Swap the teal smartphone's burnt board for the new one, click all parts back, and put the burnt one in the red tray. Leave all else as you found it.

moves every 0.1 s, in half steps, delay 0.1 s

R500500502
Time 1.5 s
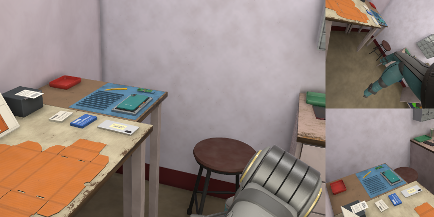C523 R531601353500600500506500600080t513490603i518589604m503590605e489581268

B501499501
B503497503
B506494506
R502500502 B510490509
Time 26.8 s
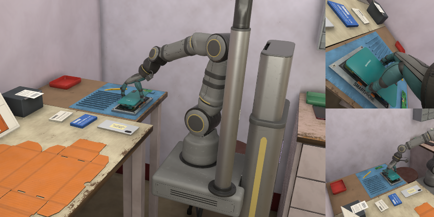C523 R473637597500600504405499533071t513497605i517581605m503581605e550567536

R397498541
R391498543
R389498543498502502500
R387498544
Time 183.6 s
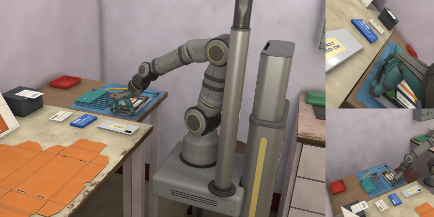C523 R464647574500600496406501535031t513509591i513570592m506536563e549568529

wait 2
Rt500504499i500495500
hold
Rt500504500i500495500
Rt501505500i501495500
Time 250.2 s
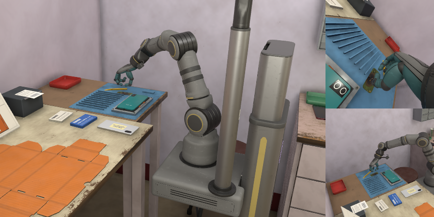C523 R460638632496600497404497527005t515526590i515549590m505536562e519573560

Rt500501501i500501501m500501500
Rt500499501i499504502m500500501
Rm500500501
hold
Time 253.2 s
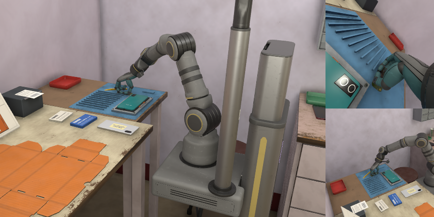C523 R460647631496600498404497527000t515530590i515548592m505537560e518574562

Rm500500497
hold
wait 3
R500498500
hold
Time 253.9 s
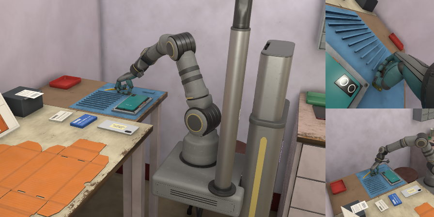C523 R460647631496600498404497528000t514530590i515548592m506537557e518574562

R500496500
R498494500
R498490502
R498486502
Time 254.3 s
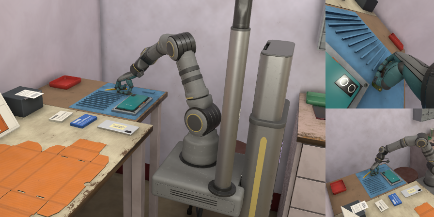C523 R460647631496600498404497527000t514530591i515548592m506537557e518574561

R500480502
R500476500
R500480500
hold
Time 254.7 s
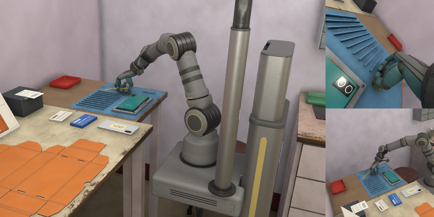C523 R460644632496600498404497528000t514530591i515548592m506537557e519573561

hold
R500498500
hold
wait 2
R500486500
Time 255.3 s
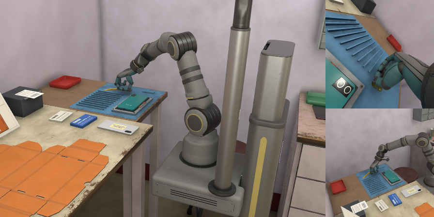C523 R460643631496600498404497528000t514530591i515548592m506537557e519573561

R496470501
R477458505503502503500
R453456510506506509500
R418468518509508514500
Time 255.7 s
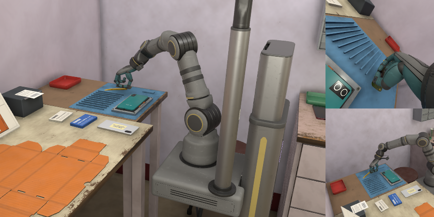C523 R460639632496600498404496528000t514530591i515548592m506537557e520573560

R389482525513510520500
R369492529513512524500
R361498529516512525500
R359498529516514527500
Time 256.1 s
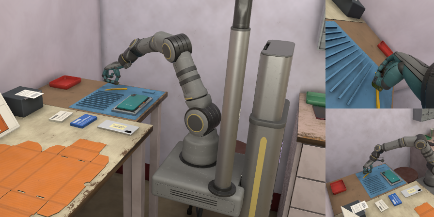C523 R442635636486599505407485532000t514531591i515548592m506537557e515575562

R357500530516514527500
R357500532516514527500
R357500530516514527500
R357500530519514529500
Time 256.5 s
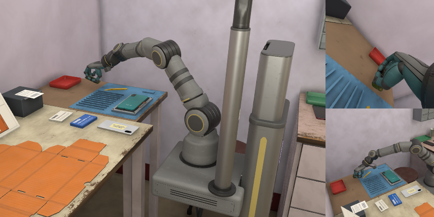C523 R423635640475596513411472536000t514531591i515548592m506537557e506582566

R357500532519514529500
R364500532516512527500
R370498533516512525500
R398500521513508520500
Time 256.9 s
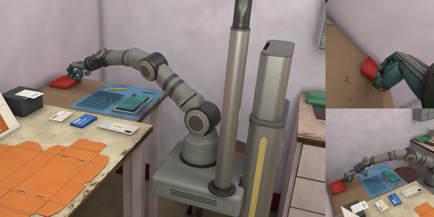C523 R401635645463590523419457539000t514531591i515548592m506537557e495596571

R434502508
hold
hold
hold
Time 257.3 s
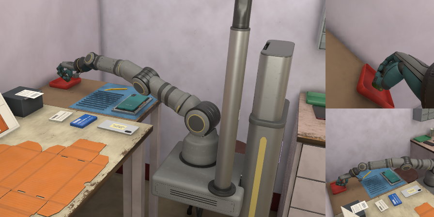C523 R388635648457586529424449540000t514531591i515548592m506537557e488611575

hold
hold
R498500502499506504500
R495502505497512507500
R490504510494520511500
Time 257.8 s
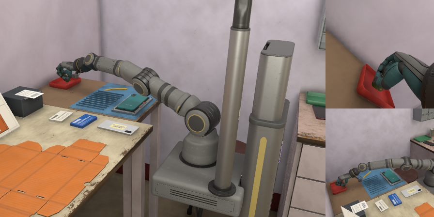C523 R387635648456585529425448540000t514530591i515548592m506537557e488612575

R486510511493524514500
R488516511494520511500
R489522507
R493524504499506504500t501503498i500498500
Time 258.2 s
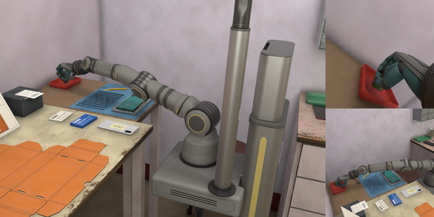C523 R385637649454583532434445550000t514530591i515548592m506537557e486615574

R497524503
R498518502
R500512502
hold
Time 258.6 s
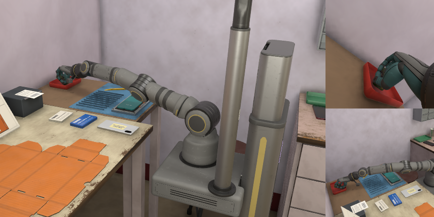C523 R384640650454583532435444552000t515531590i515548593m506537557e485618574

hold
hold
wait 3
R502498500i501497498
hold
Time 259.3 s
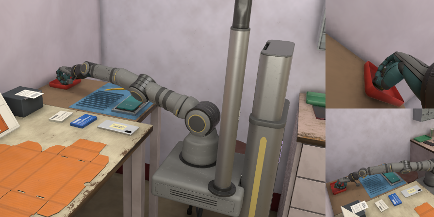C523 R384641650454583532435444552000t515531590i515548593m506537557e485618574

R502498498
hold
hold
hold
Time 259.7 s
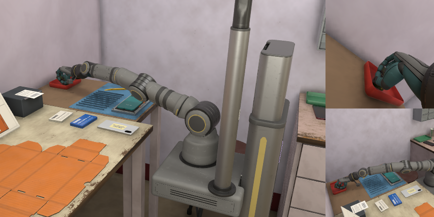C523 R385641650454583532435444552000t515531590i516548592m506537557e485617574

hold
Rt500501499i500498499
Rt500501500i500499500
Rt500499500i500501500
Rt500498500i500502500
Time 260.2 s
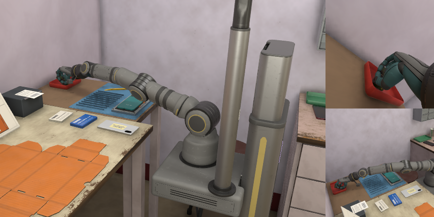C523 R385641650454583532435444552000t515531590i516548592m506537557e485617573

Rt500497500i500503500
Rt500497500i500504499m500500502
Ri499502499m500500504
Rm500500504
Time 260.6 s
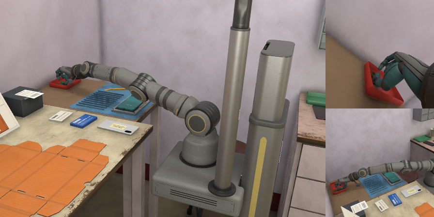C523 R385641650454583532435444552004t515528590i516552592m505537558e485617573

Rm500500503
hold
R500498502
R500494502
R502490502
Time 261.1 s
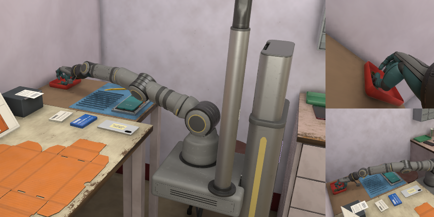C523 R385641650454583532435444552005t515527590i515552592m506536562e485617573

R504484499
R505474497m500500501
R507462494
R507458494
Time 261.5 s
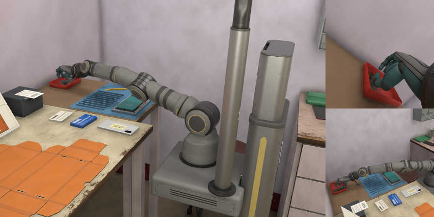C523 R385639650454583532435444552005t515527590i515552592m506536562e486616573

R507462494
R505472497
hold
hold
